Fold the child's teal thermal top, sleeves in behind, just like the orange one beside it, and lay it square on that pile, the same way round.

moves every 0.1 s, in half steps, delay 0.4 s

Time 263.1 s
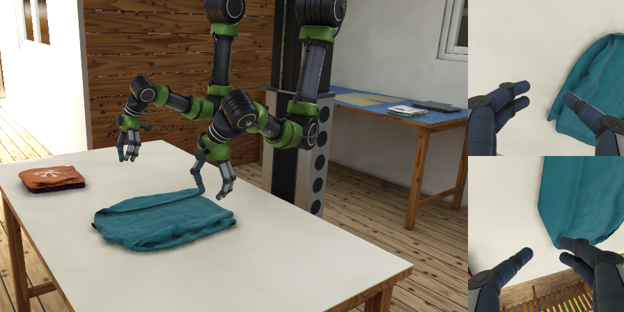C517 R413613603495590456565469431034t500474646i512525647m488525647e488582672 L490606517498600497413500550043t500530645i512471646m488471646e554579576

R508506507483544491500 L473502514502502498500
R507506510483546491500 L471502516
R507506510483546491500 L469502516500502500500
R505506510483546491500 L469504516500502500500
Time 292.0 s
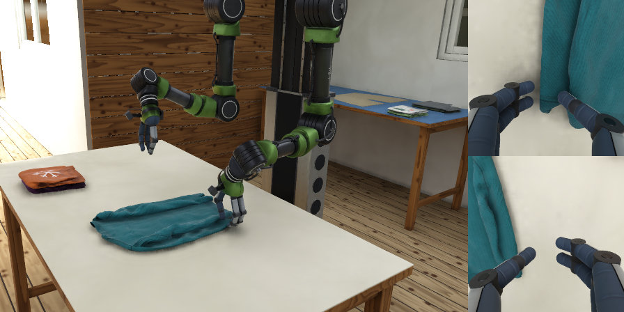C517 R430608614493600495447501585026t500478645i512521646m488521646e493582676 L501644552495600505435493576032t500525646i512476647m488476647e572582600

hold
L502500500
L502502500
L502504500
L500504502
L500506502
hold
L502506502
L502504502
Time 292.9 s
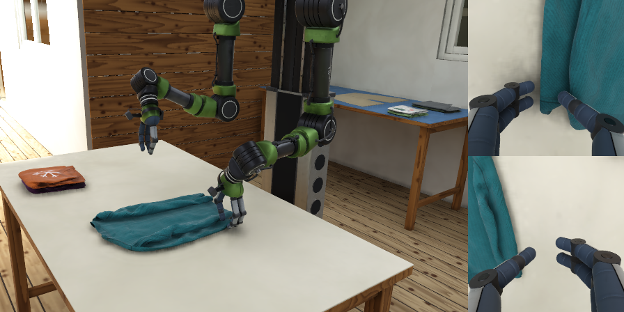C517 R430608614493600495447501585026t500478645i512521646m488521646e493582676 L501644552496600505435493576032t500525646i512476647m488476647e572582600

L502506502
L500506502
hold
L500504500
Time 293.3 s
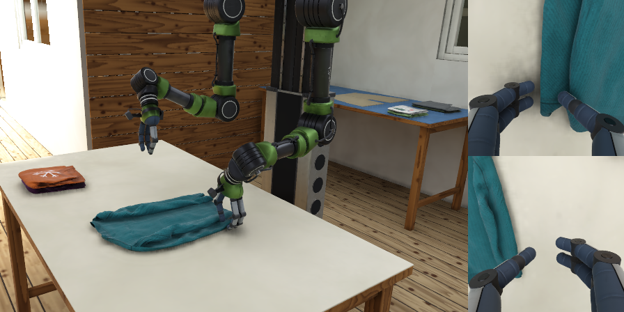C517 R430608614493600495447501585026t500478645i512521646m488521646e493582676 L501645553496600505436493576032t500525646i512476647m488476647e572582600

L500504500
L502506502
L502504502
Lt500501500
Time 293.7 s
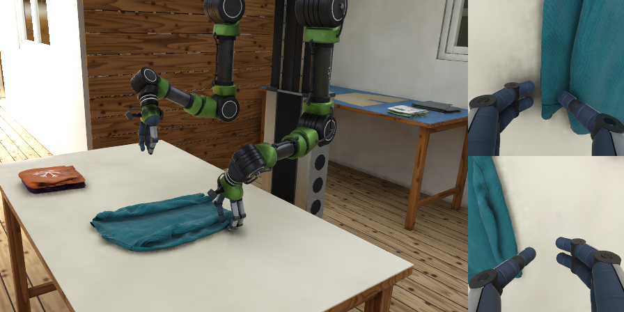C517 R430608614493600495447501585026t500478645i512521646m488521646e493582676 L501646553496600505435493576031t500525646i512476647m488476647e572582600

hold
hold
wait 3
Lt500496500i500505500m500505500
hold
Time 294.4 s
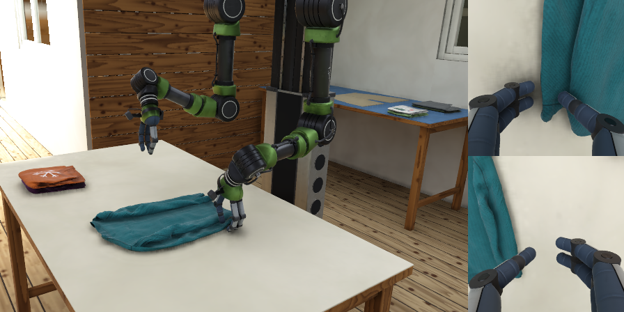C517 R430608614493600495447501585026t500478645i512521646m488521646e493582676 L501647553495600505435493576031t500525645i512477647m488476646e572582600

Lt500496500i500505500
Lt500496500i500505500m500505500
Lt500496500i500505500m500505500
Lt500496500i500505500m500505500
Lt500496500i500505500m500505500
Lt500496500i500505500m500505500
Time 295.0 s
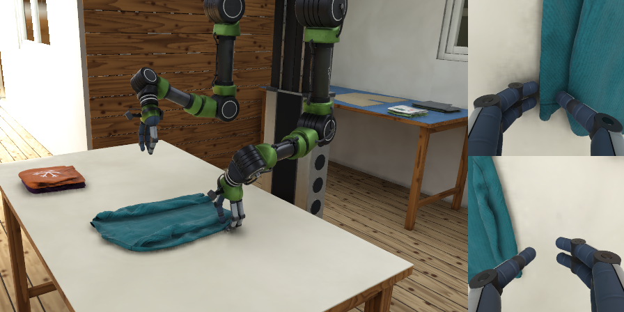C517 R430608614493600495447501585026t500478645i512521646m488521646e493582676 L501647553495600505435493576022t500521645i512482647m488481646e572582600

L502504502t500496500i500505500m500505500
Lt500496500i500505500m500505500
Lt500496501i500505500m500505500
Li500505500m500505500
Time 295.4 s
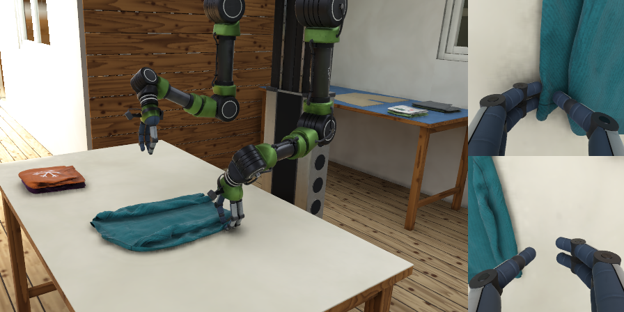C517 R430608614493600495447501585026t500478645i512521646m488521646e493582676 L501647553495600506435493576014t500517645i512487647m488486647e572582600

Lt500496501i500505500m500505500
Lt500499500i500506500m500505500
L504504500i500506500m500506500
Lt500495498i500504498m500504498
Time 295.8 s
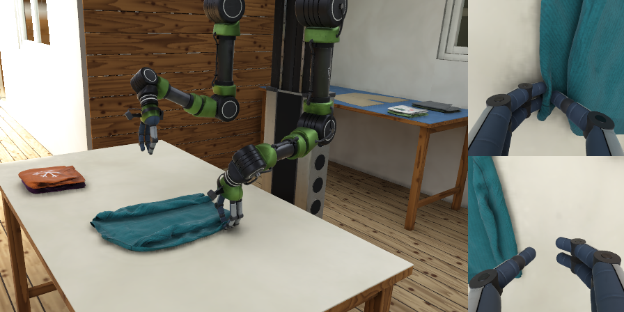C517 R430608614493600495447501585026t500478645i512521646m488521646e493582676 L501646553495600506435493576003t500513646i512493647m488493647e572582600

Lt500485494i500510495m500510495
Lt500476489i500516491m500516491
Lt500475487i500518490m500518490
hold
hold
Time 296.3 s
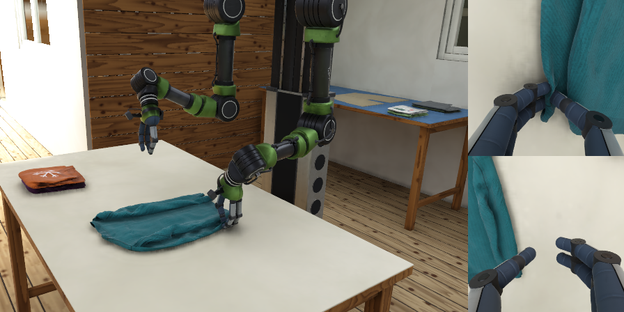C517 R430608614493600495447501585026t500478645i512521646m488521646e493582676 L501646553495600506436493576000t500512645i512497647m488497647e572582600

hold
hold
hold
L502506502
hold
L504504502
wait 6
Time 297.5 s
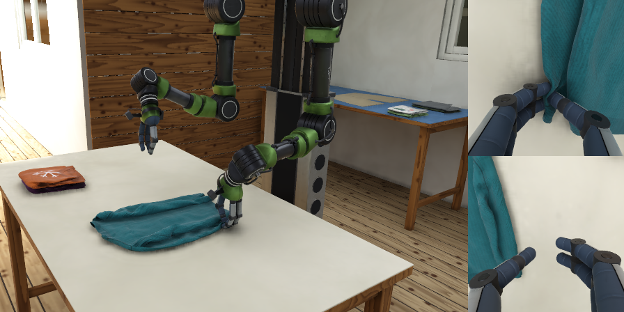C517 R430608614493600495447501585026t500478645i512521646m488521646e493582676 L501647553495600505435493576000t500509645i512498647m488497646e572582600

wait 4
L506502496
L507500492498502498500
L511496485496504498500
L513494481
L515490477496504498500
L514488473496504498500
L514486469494506498500
L514484465494506498500
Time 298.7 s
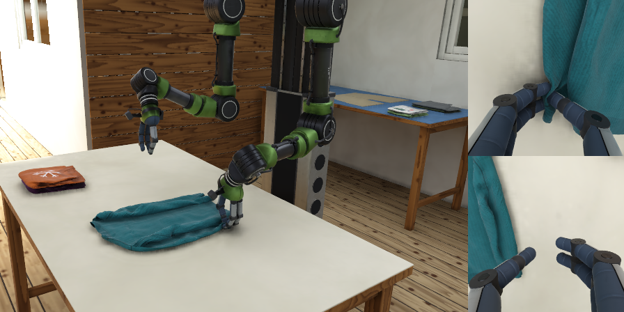C517 R430608614493600495447501585026t500478645i512521646m488521646e493582676 L502646551496600505436494577000t500509645i512498647m488497646e571582600

L514484461492506499500
L515482457492508499500
L517484453492508499500
L517484451492510499500
